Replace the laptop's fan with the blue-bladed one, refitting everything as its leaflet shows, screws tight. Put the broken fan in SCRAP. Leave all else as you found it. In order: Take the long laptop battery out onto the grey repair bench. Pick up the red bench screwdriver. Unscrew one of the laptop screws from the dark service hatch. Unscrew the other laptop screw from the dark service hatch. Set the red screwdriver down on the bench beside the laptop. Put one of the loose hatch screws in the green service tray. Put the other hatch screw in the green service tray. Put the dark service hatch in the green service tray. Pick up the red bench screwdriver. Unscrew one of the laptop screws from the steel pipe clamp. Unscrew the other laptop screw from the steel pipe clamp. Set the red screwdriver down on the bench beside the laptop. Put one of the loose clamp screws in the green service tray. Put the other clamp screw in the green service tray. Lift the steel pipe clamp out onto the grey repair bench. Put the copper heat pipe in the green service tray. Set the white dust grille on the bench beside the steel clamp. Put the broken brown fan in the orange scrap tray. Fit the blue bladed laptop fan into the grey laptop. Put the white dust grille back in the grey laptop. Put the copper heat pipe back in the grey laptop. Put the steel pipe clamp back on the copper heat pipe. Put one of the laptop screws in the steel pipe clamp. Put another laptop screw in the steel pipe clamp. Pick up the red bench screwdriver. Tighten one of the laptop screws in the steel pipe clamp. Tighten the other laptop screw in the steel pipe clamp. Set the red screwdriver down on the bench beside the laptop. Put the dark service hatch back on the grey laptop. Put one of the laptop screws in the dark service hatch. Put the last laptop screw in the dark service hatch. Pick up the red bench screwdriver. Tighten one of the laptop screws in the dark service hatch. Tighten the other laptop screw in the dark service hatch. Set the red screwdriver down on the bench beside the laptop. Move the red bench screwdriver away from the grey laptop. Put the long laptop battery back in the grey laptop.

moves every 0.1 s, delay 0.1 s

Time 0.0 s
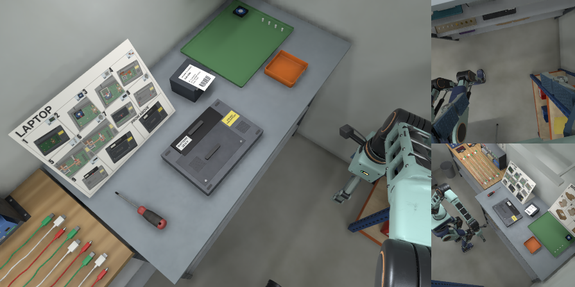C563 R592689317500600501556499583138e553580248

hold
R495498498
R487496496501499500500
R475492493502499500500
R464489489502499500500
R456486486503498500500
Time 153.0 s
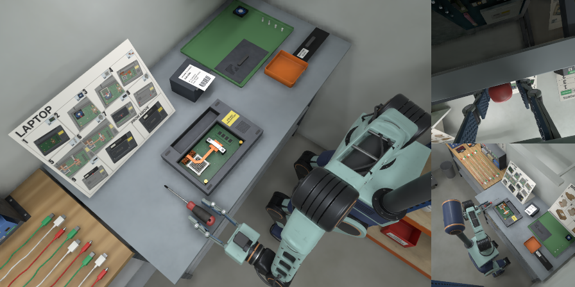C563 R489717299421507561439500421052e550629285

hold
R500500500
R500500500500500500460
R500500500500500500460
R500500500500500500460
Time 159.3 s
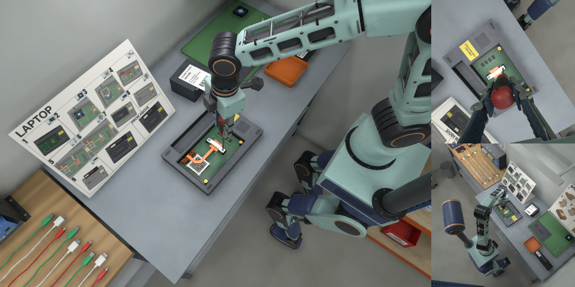C563 R506676351500600500550500413031e585569341

R500505500
R500505500
R500500500
hold
hold
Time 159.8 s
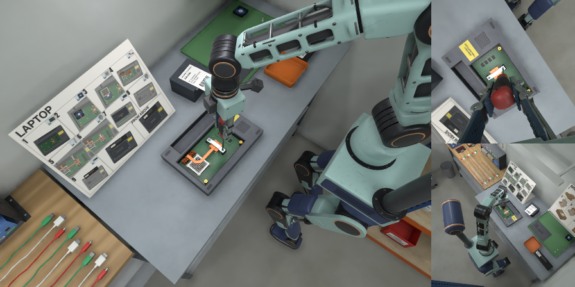C563 R506677351500600500550500413031e584569341

hold
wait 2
R500501499
R500503499500496500500
R500503499500476500500
R501503500499455500500
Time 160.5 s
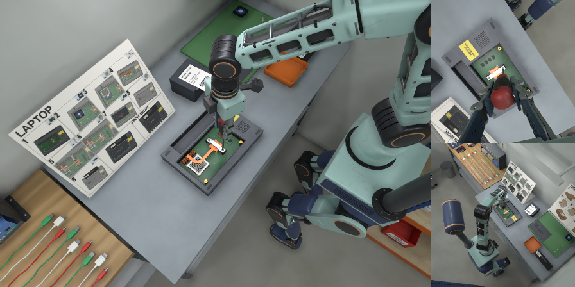C563 R506677351500600500552500414031e584569341

R501502500499445500500
R501502500499443500500
R501502500500441500500
R501502501500442500500
R501502501500442500500
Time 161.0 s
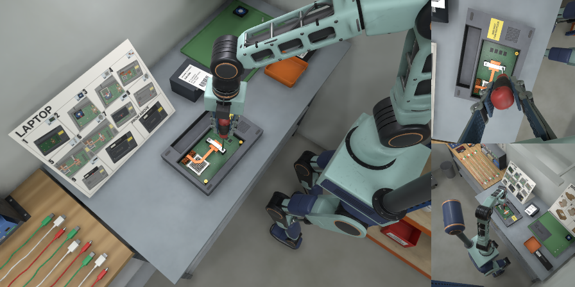C563 R506677351500600500600500494031e585569344

R501502501500442499500
R500502501500442499500
R500502502500443500500
R500502502500442500500
R500502502500443500500
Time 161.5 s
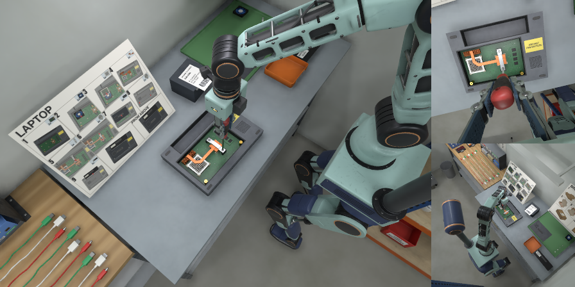C563 R507677351500600500551500586031e585569347

R499502502500441500500
R499502502500442500500
R499502501500442500500
R499502501500442500500
R499502501500443500500
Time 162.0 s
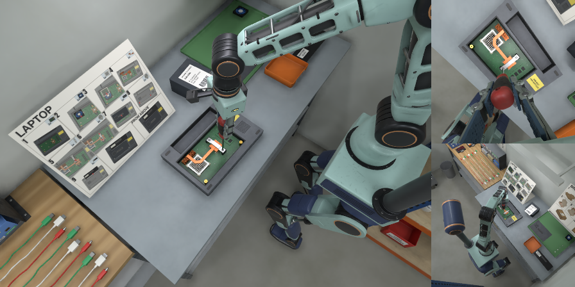C563 R507677352500600500448500585031e585569350

R499502501500443500500
R498502500500441500500
R498502500500441500500
R499502500499441500500
R499502500499446500500
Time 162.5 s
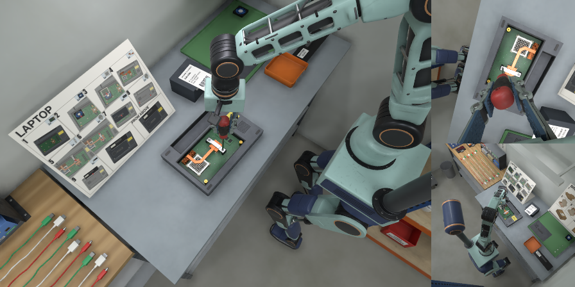C563 R506677352500600500400501494031e585570354

R499502500500466500500
R500502500500488500500
hold
hold
R500498500
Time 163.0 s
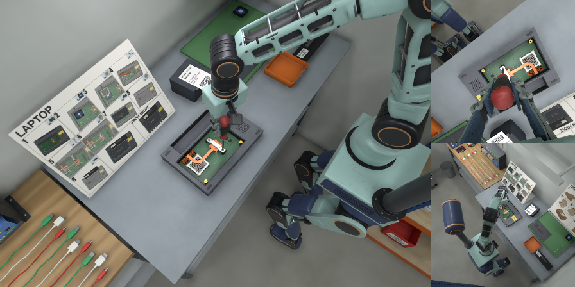C563 R506677352500600500416500446031e585570356

R500495500500504500500
R501494501500524500500
R501497501500546501500
R501500500500555501500
R501500500500557500500
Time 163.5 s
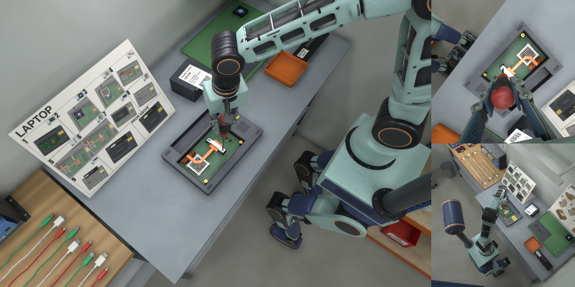C563 R506676352500600500402500478031e586569354

R501499500500558500500
R501499499500558500500
R501500499500558500500
R501500499500558500500
R501500499500558500500
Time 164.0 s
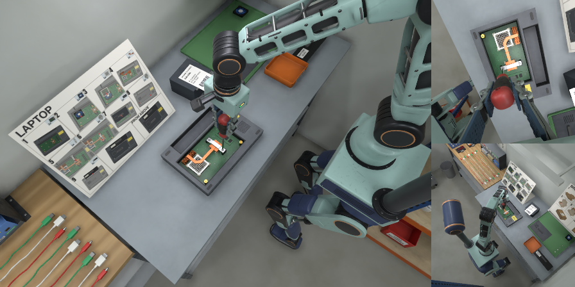C563 R507676352500600500434500575031e587569350

R501500499500557500500
R500500499500557500500
R500500499500557500500
R499500499500558500500
R499500499500557500500
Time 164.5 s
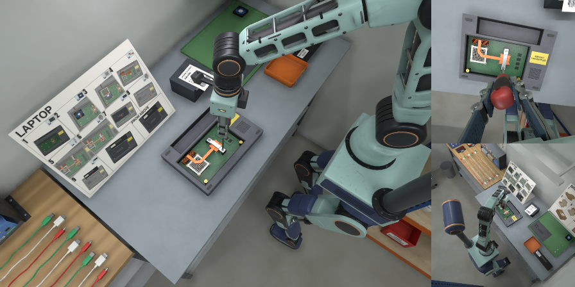C563 R507676351500600500537500593031e586568347

R499500499500558500500
R499500499501558500500
R499499499501558500500
R499499500500558500500
R499500500500558501500
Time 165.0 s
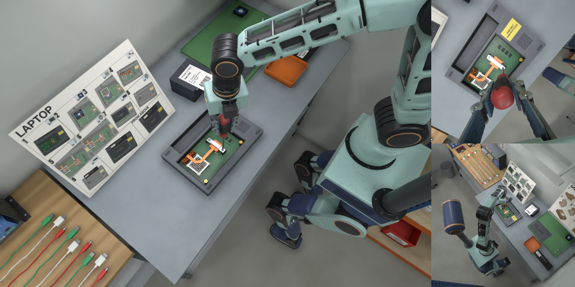C563 R506676351500600500599500512031e586569345

R499500500500558501500
R499500500500558500500
R499500501500553500500
R499504501501534500500
R500507500501509500500
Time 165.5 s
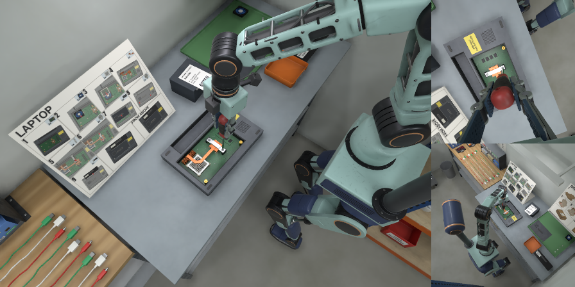C563 R506676351500600500559500419031e585569342

R501505500500478500500
R501502500499454500500
R501502500499444500500
R501502499500442499500
R501502499500442500500
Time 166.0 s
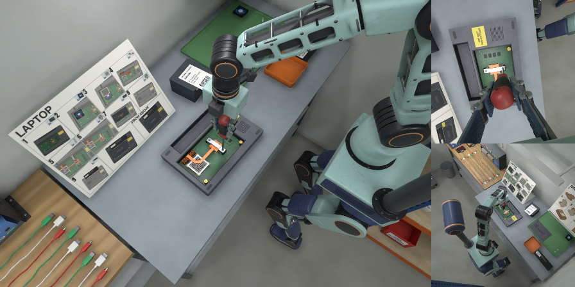C563 R506677351500600500588500453031e585569343

R501502500500442500500
R501502501499441500500
R501502501500440499500
R501502501500441500500
R501502501500442500500
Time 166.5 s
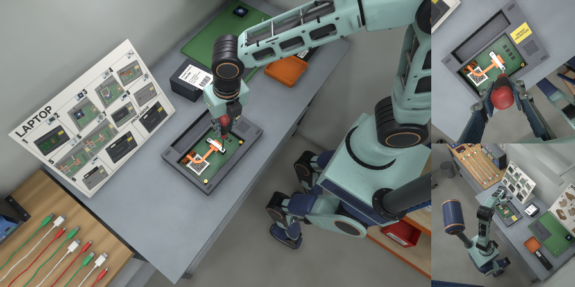C563 R506677351500600500583500556031e585569346

R500502501500442500500
R499502501500441499500
R499502501500441500500
R500502502499440500500
R500502501499441500500
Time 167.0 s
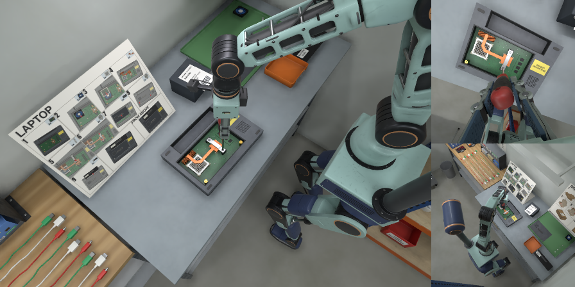C563 R507677352500600500490500599031e585569349

R499502500500441500500
R499502500500442500500
R499502500499441500500
R499502500499442500500
R499502500500441500500
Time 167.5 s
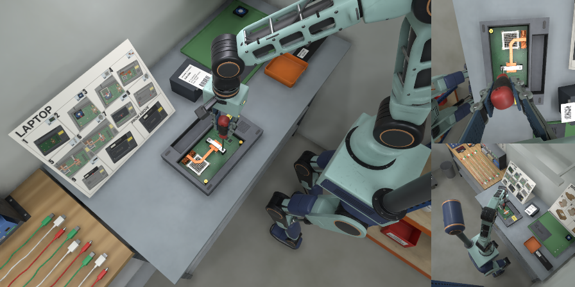C563 R506677352500600500407500538031e585569353

R499502499499442500500
R499502500499445500500
R499502500499465500500
R500502500500487500500
hold
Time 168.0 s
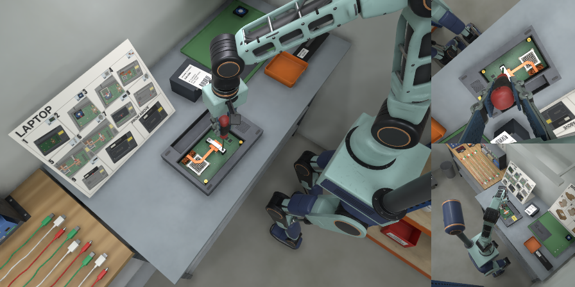C563 R506677352500600500415500448031e585570357

hold
R500498500
R500495500500504500500
R500495501500524500500
R501497501500545500500
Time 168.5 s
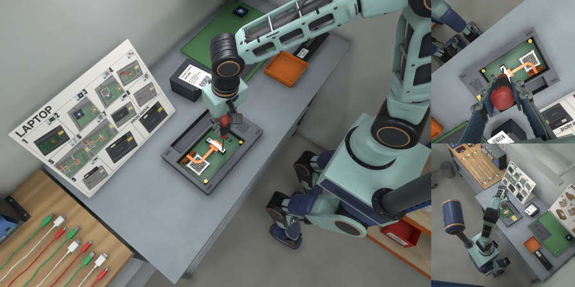C563 R506676352500600500415500448031e586570356

R501499500500555500500
R501500499500558500500
R501500500501557500500
R501500500501557500500
R501499499500557501500
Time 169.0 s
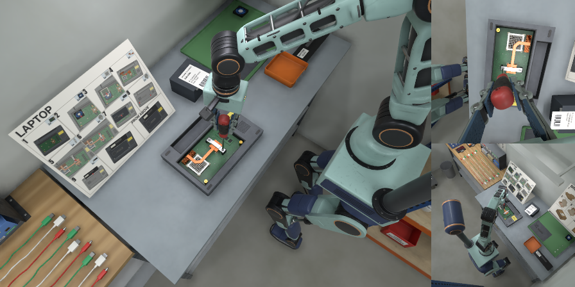C563 R506676352500600500409500542031e586569353

R501499499500558501500
R501500499500557500500
R501501499500558500500
R500500498500557500500
R500499498500557500500
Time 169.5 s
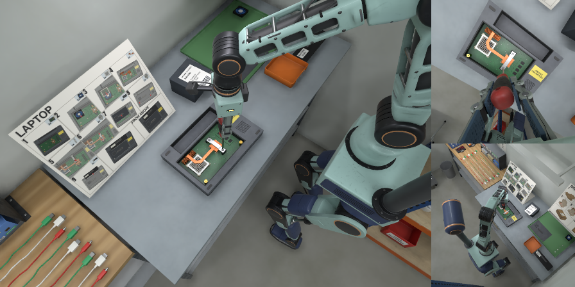C563 R507676352500600500494500600031e587568349

R499500499500558500500
R499500499500558500500
R499500499500557500500
R499499499501557500500
R499499500501558500500
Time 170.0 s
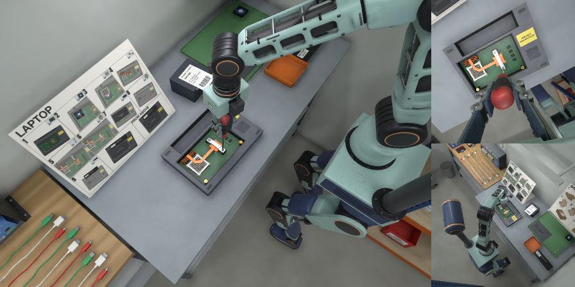C563 R506676351500600500585500553031e586568346

R499500500500558501500
R499500500500558501500
R499500500500557500500
R499500500500557500500
R499500501501553500500
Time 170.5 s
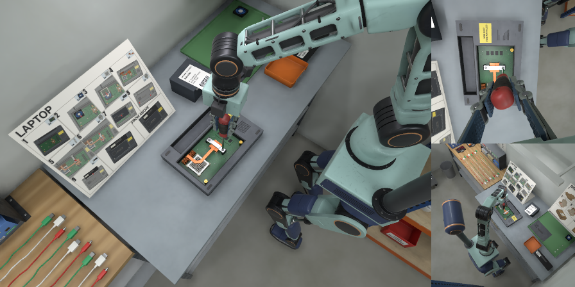C563 R506676351500600500586500449031e585569344

R500503501501533500500
R500507500500508500500
R500506500500478500500
R501502499500455500500
R501502499500444500500
